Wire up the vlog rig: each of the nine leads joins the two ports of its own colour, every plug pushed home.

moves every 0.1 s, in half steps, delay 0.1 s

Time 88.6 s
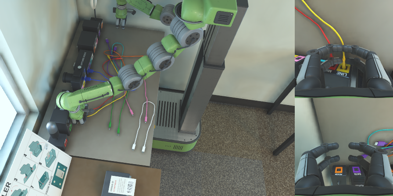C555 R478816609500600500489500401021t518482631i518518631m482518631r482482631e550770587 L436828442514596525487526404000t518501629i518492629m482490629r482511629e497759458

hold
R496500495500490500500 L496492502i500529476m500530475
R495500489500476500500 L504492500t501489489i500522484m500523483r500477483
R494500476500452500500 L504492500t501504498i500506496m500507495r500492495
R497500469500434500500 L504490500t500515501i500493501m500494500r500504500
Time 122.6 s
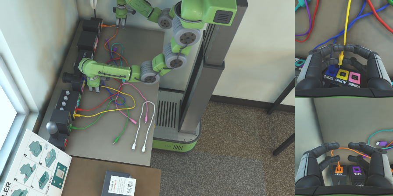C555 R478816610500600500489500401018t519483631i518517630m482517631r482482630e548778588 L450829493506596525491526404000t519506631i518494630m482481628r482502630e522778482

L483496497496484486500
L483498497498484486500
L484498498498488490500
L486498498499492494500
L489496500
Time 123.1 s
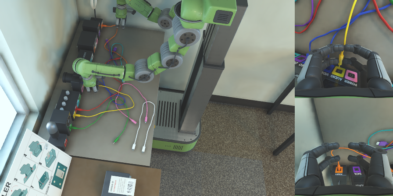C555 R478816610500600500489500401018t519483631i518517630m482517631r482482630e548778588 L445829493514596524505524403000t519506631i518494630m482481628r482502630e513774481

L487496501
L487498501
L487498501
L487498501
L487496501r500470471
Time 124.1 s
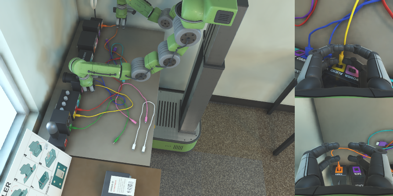C555 R478816610499600500489500401018t519483631i518517630m482517631r482482630e548778588 L441829493513596525506524403000t519506631i518494630m482481628r482502630e510772481

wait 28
Li500533470
hold
hold
hold
hold
L496498500499500503500
L496502500498502510500
L497504499499504513500
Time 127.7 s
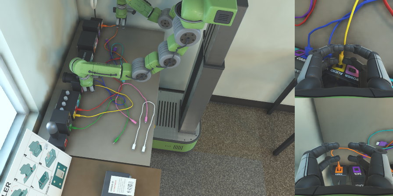C555 R478816610500600500489500401018t519483631i518517630m482517631r482482630e548778588 L441829493509597524505524403000t519506631i518494630m482481629r482502630e512774482

L502504499500504515500
L504502500499502513500
L504502500500502509500
L501500502500500504500
L498500501
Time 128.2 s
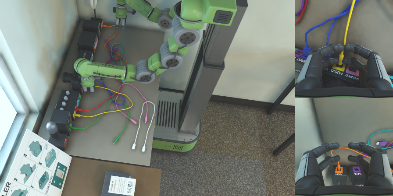C555 R478816610500600500489500401018t519483631i518517630m482517631r482482630e548778588 L440830493501597525501525403000t519506631i518494630m482482629r482502630e517777482

L495498502
L492498501
L492498501
hold
hold
L492498501
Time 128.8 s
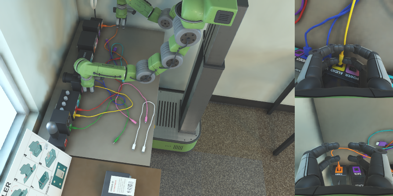C555 R479816610499600500489500401018t519483631i518517630m482517631r482482630e548778588 L440830493501597525501525403000t519506631i518494630m482482629r482502630e516776482

L487496501
L484496503
L484496503
L481496502
L481496502
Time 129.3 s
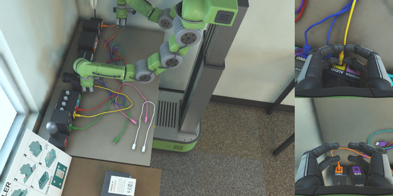C555 R479815609499600500489500401018t519483631i518517630m482517631r482482630e548778588 L439830493501597525501525403000t519506631i518494630m482482629r482502630e515776482

hold
L483496501498500501500
hold
hold
L494498501t499481484i500530475m500527482r500473475
L503498501t499492492i500516488m500518491r500487488
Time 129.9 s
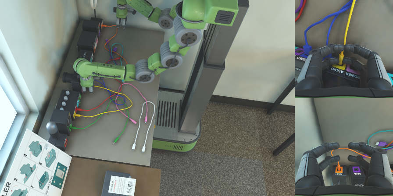C555 R479815609499600500489500401018t519483631i518517630m482517631r482482630e548778588 L439830493500597525500525403000t519506631i518494630m482482629r482502630e515776482

L504498500t500506498i500496498m500506499r500507498
L504496500t500511500i500489500m500501502r500514501
L507490497t500512501i500486501r500514501
L512482497i500487502
L512468501499504498500t500502501i500495501m500500501r500504501
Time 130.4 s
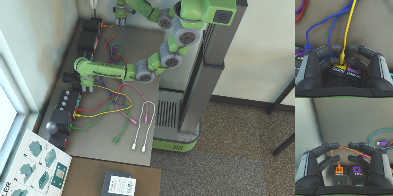C555 R478816610500600500489500401018t519483631i518517630m482517631r482482630e548778588 L440828493500597524500524403017t518517630i518484630m482482631r482516630e517776482

L509458509497514499500t500499500i500500501
L517460528497534499500i500502500r500499500
L529470546496554500500i500502500m500500499
L539482562495572502500
L542492569493582503500
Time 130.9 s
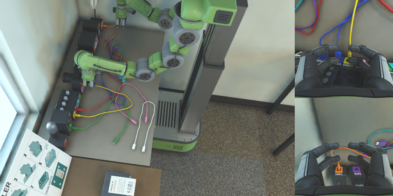C555 R478816610500600500489500401018t519483631i518517630m482517631r482482630e548778588 L443820498505597522479522405019t518517631i518482631m482482631r482518631e516774484

L542496573493586503500
L538498575495586504500
L534500577495586504500
L532500578496586506500
L531498580497586508500
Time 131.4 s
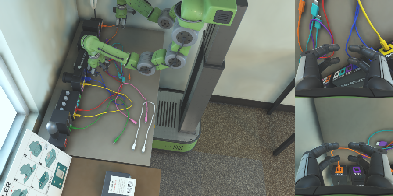C555 R478816610500600500489500401018t519483631i518517630m482517631r482482630e548778588 L454820518513599507415515450018t518517631i518483631m482483630r482517631e520772495

L531498580499586507500
L530498583501586506500
L531498585501586508500
L532498586503586507500
L535500587503586507500
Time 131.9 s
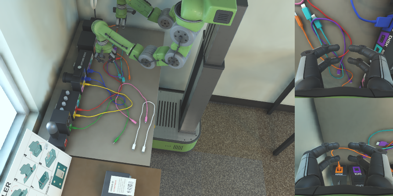C555 R478816610500600500489500401018t519483631i518517630m482517631r482482630e548778588 L462820540508600497403508524018t518517631i518483631m482483630r482517631e523770504

L536498589505586506500
L536500591507584506500
L537506588507578506500
L536510580506568504500
L529510559505546502500
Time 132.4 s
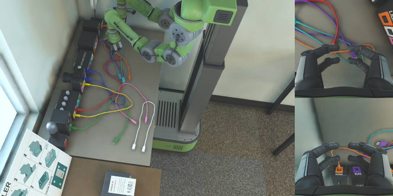C555 R478816610500600500489500401018t519483631i518517630m482517631r482482630e548778588 L470820561501600498439503579018t518517631i518483631m482483630r482517631e526768511

L519506538504526500500
L509504516
hold
hold
hold
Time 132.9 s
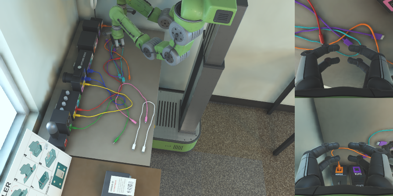C555 R478816610500600500489500401018t519483631i518517630m482517631r482482630e548778588 L474822570500600499459501591018t518517631i518483631m482483630r482517631e526768515

B500501500
B500510500
B500525500
B500540500
B500546500
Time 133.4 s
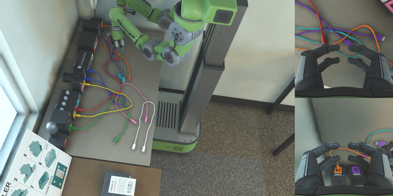C555 R478816605499600499489499401018t519483631i518517630m482517631r482482630e548777579 L473822565500600499459501591018t518517631i518483631m482483630r482517631e526768506

B500543500
B500530500
hold
hold
hold
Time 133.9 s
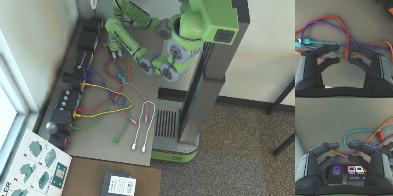C555 R476815586500600501489501401018t519483631i518517630m482517631r482482630e546778566 L471822547500600501459500591018t518517631i518483631m482483630r482517631e524768494

hold
hold
hold
hold
hold
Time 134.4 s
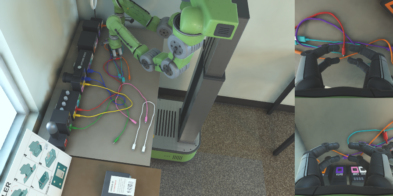C555 R476816589500600500489500401018t519483631i518517630m482517631r482482630e546777567 L471822549500600500459500591018t518517631i518483631m482483630r482517631e524768494

hold
hold
L501498502499500503500t500501500i500499500m500499500r500501500
L499498498498502505500
L499496498498502510500
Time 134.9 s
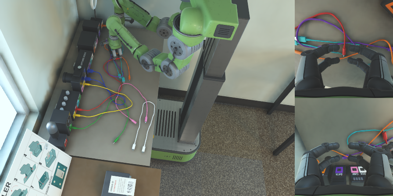C555 R476816589500600500489500401018t519483631i518517630m482517631r482482630e546778567 L471822550499600499459500591019t518518631i518482631m482482630r482518631e524768494

L501498502495502513500
L502508504495502513500
L499522503496502511500
L500538500
L502546499
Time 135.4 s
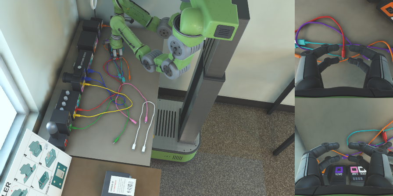C555 R476816589500600500489500401018t519483631i518517630m482517631r482482630e546778567 L470825550490599496461500592020t518518631i518482631m482482630r482518631e527770494

L503542497
L503528497
L506514489
L509506481
L511502475
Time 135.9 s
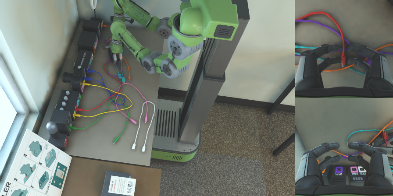C555 R476816589500600500489500401018t519483631i518517630m482517631r482482630e546778567 L471833549490599496461500592020t518518631i518482631m482482630r482518631e528772492

L511506475
L508506483
L505506491
L503504497
hold
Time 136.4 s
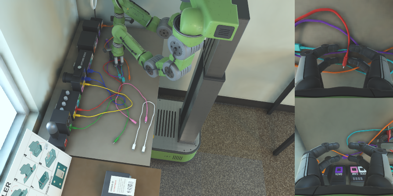C555 R476816589500600500489500401018t519483631i518517630m482517631r482482630e546778567 L473834545490599496461500592020t518518630i518482631m482482630r482518631e530774490

hold
hold
L501502497500506500500t500496500i500504499m500503500r500497500
L502504499500512500500t500495500i500505499m500504500r500495500
L502504499498514501500m500504500
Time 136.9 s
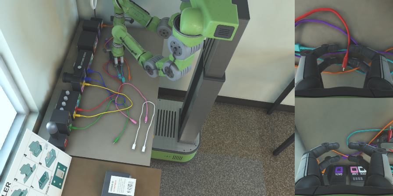C555 R476816589500600500489500401018t519483631i518517630m482517631r482482630e546778567 L472834545490599496463500593016t518516630i518483631m482483630r482517630e530774489

L502502499498514501500t500497500i500505500m500504500r500496500
Lt500498501i500504501m500504501r500496501
Lt500497501i500504501m500504501r500496501
Lt500497500i500505500m500499501r500501501
L501504497t500496500i500505500
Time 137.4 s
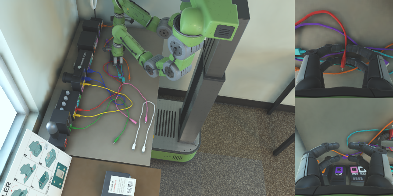C555 R476816589500600500489500401018t519483631i518517630m482517631r482482630e546778567 L472834546489599497470500595005t518511631i518490631m482487631r482512631e530774490

Lt500496500i500505500
Lt500496500i500505500
Lt500496500i500506500
Lt500500499i500507499
Lt500491493i500515489m500513493r500487493
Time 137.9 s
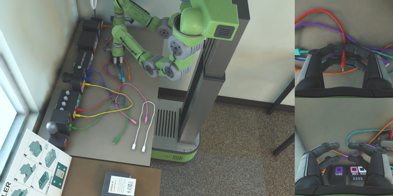C555 R476816589500600500489500401018t519483631i518517630m482517631r482482630e546778567 L472834546489599497470500595000t518508632i518494633m482487630r482513630e530774490

Lt500482485i500526477m500524483r500476483
Lt500476479i500532466m500531474r500469474
L501500497t500477480i500531468m500529476r500471476
L497498497t500480484i500528474m500525483r500475483
L490496493t500483488i500524480m500517490r500483491
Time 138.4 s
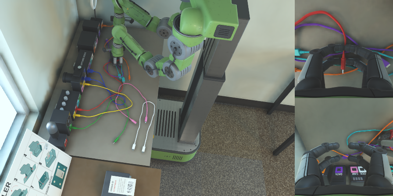C555 R476816589500600500489500401018t519483631i518517630m482517631r482482630e546778567 L472835545489599496470500595000t518507631i518495631m482493626r482506626e530774490

L479496492t500487491i500520485m500512494r500489494
L471494489t500488492i500518487m500510495r500491495
L471490489t500487492m500511494
L479484492i500519486r500490494
L489476494
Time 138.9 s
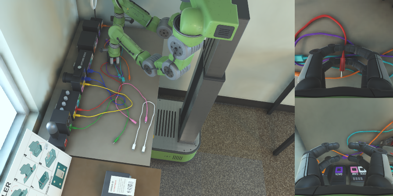C555 R476816589500600500489500401018t519483631i518517630m482517631r482482630e546778567 L466834543489599496470500595000t518508631i518495632m482494628r482505627e527773490

L497468497
L502472499
L504480498
L504490498
hold
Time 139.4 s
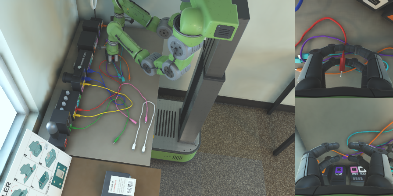C555 R476816589500600500489500401018t519483631i518517630m482517631r482482630e546778567 L465828543489599497470500595000t518508632i518495632m482494628r482505627e526771491

hold
hold
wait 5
L501496497t500489492i500516488m500508494r500492495
L501492497t500501497i500501495m500497500r500504500
L502490499t500515499i500483498m500483502r500518503
